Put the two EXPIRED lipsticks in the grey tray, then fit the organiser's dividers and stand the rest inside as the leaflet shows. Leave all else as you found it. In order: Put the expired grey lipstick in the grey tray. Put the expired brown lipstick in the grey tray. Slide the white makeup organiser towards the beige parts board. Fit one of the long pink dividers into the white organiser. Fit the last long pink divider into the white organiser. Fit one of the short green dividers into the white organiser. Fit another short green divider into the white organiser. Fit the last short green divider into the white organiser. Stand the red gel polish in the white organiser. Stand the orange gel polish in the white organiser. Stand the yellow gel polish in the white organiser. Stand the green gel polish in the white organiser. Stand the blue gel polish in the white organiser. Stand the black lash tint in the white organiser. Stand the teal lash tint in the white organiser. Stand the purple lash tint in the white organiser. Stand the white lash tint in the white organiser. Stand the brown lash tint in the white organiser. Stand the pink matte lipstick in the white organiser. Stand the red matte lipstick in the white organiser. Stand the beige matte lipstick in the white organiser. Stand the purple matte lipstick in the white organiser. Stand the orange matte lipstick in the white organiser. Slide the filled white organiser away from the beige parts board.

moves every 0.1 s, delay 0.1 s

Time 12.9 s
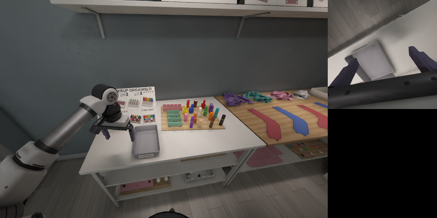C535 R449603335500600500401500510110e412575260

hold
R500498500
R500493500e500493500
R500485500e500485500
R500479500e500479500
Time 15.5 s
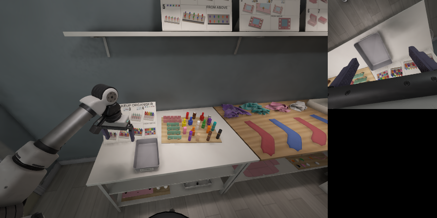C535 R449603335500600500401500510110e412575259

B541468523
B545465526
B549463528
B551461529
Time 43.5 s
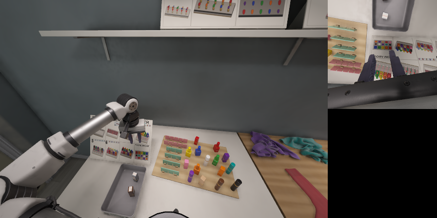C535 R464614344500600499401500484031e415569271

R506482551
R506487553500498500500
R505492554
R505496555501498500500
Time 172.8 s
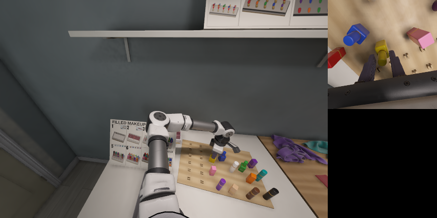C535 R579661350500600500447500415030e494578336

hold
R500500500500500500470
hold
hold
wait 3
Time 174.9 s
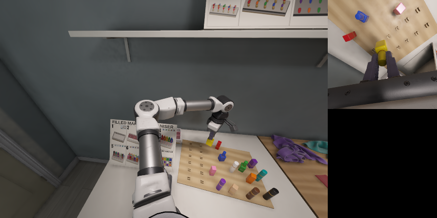C535 R568627360500600499428499430017e484562332

R466502531500518500500
R466502531500518500500
R466503532500517500500
R466503532500517500500
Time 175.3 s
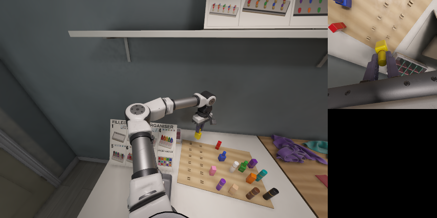C535 R553628374500600499412499452017e476565331

R466503532501518500500
R466502531501518500500
R466503531500518500500
R466503531500518500500
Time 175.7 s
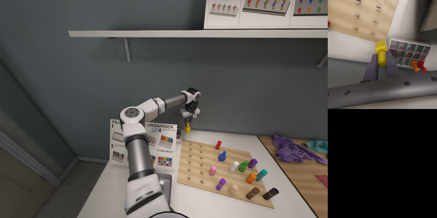C535 R538629388500600499403500477017e471568330

R466503532501517501500
R467502532501517501500
R468502530500518500500
R468503529500517500500
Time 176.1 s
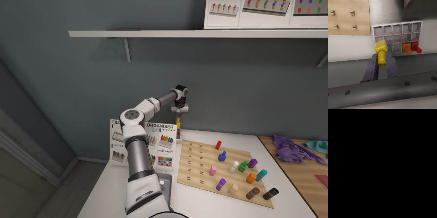C535 R523631402499600499400499503017e470571330

R473502525501514500500
R481501518501510500500
R488500511501506500500
R494500506500503501500
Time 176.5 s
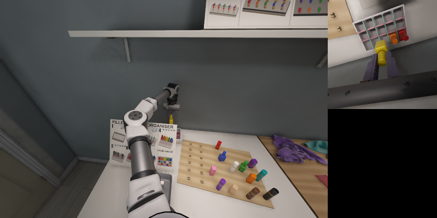C535 R513632411499600499402500521017e473573331

R498500503
R500500501500500500500
hold
R500500500
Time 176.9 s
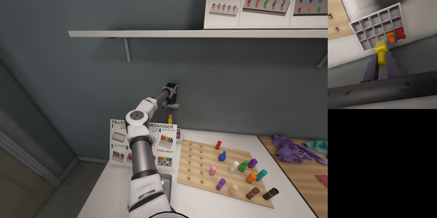C535 R512632412499600499403499523017e474573331

hold
R500506500
R501515500500499500500
R501525500501498500500
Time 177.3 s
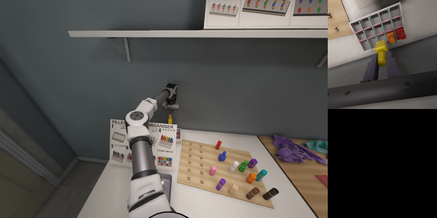C535 R512634412499600499403499523017e474573331

R501532500501498500500
R500532500
R500525500500499500500
R500520499
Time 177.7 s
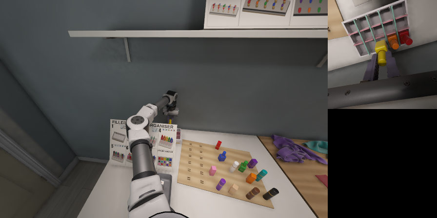C535 R512646412499600500402499521017e473580331

R500518500
R500519500
R500520500
R500518500
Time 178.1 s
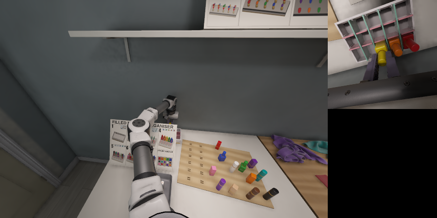C535 R512655412499600500402499520017e474584332

R500513500
R500507500
R500502500
hold
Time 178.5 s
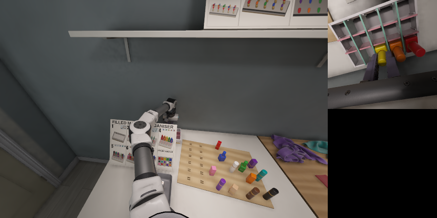C535 R512659412499600500402499520017e475587332

hold
R500502500500500500514
R500502500500500500513
hold
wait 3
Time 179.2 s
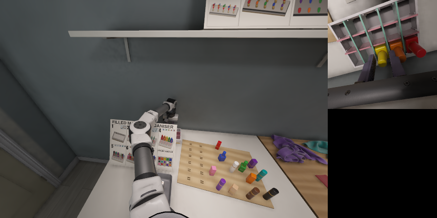C535 R512660412499600500402499520030e475587332

R500496500
R500488500
R501479500
R503472499
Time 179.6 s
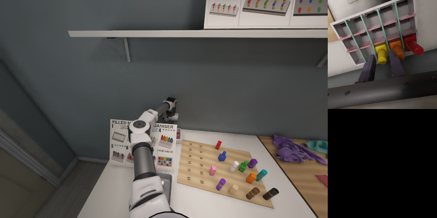C535 R512656412499600500402499520030e474586332

R513470498
R529469496
R542477492
R548489487
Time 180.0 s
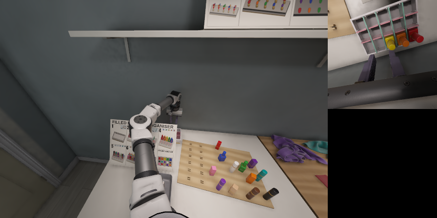C535 R521644411499600500402499520030e476579332

R550498480500501500500
R548500473500503500500
R545500469500504500500
R544500466500505499500
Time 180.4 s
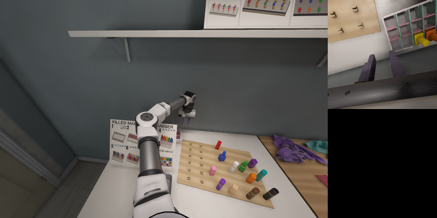C535 R542642401499600500403499523030e483577334

R543500464499505499500
R542500464499505500500
R542500464500506500500
R542501464500506500500
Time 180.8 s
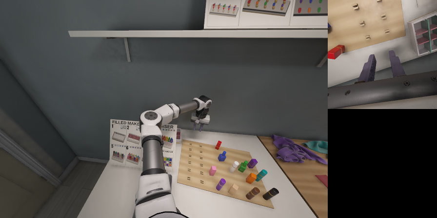C535 R561642386499600500405499530030e487576335

R542500464499505500500
R542500465499505500500
R543500465500505500500
R543500464500505499500
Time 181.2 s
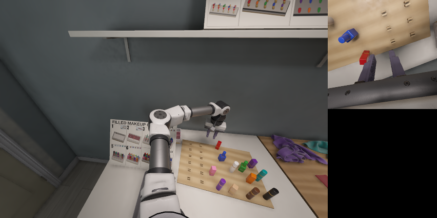C535 R579642370499600500407499538030e496576336

R542500464500505499500
R542500464500505500500
R543500464500505500500
R543501464500505500500
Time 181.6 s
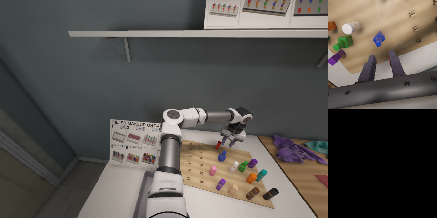C535 R598642354499600501411499545030e509575336

R541503465500505500500
R540506466499505500500
R533509472499504499500
R522512481500503499500
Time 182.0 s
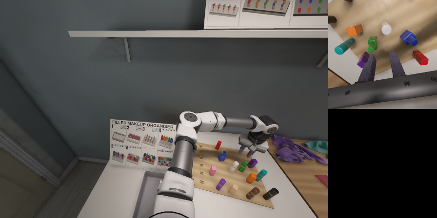C535 R615644339499600500414499551030e525576333

R511511490
R504507497500501500500
R501503500
hold
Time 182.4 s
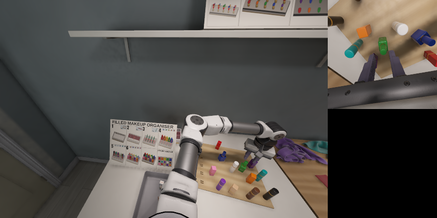C535 R620648336499600500415499553030e531579331

hold
R500507502
R500515503
R500520502
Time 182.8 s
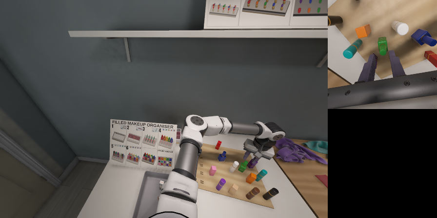C535 R620650336499600500415499553030e531580331

R500522502
R499520501
R500516500
R500509500
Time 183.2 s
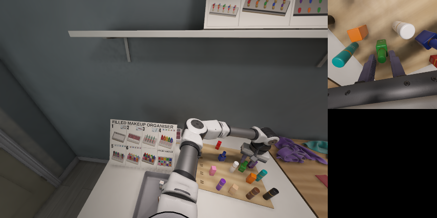C535 R620659337499600500416499553030e532584331

R500505500
hold
R500501500
hold
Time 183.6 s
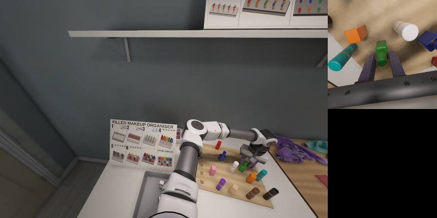C535 R620661337499600500416499553030e532586331

hold
R500500500500500500470
hold
hold
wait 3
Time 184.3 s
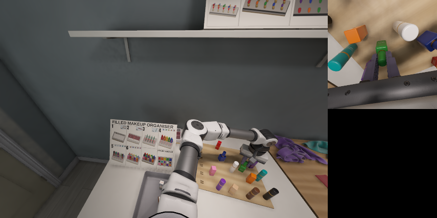C535 R620661337499600500416499553017e532586331

R500495500
R500486500
R500472500
R500457499
R499448500
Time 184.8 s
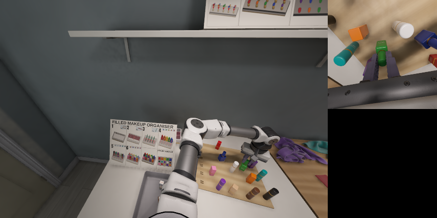C535 R620655337499600500416499553017e531582331

R498446500
R491452506500498500500
R477464517500496500500
R464478527500494500500
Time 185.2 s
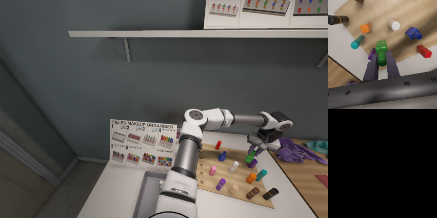C535 R618633338500600500415499552017e529571331

R458492532500493500500
R457499534500493500500
R456502533500493500500
R456502533500493501500
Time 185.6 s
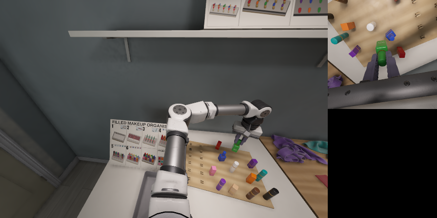C535 R601627351500600501410500544017e513568334

R456503534500494501500
R456503534500494500500
R455502533500493500500
R455502533500493500500
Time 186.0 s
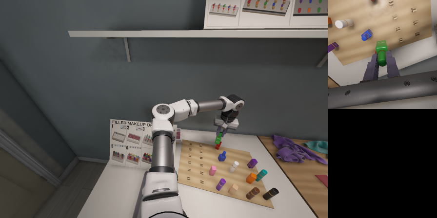C535 R582628365500600500406500535017e497568335

R456502533500493500500
R456502534500493500500
R456502533500494501500
R456503533500494501500
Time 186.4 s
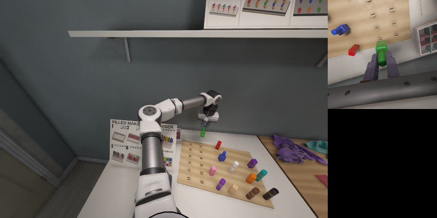C535 R562629380500600500403500525017e485569334

R456503533500493500500
R455502533500493500500
R455502533501493500500
R457502533501494500500
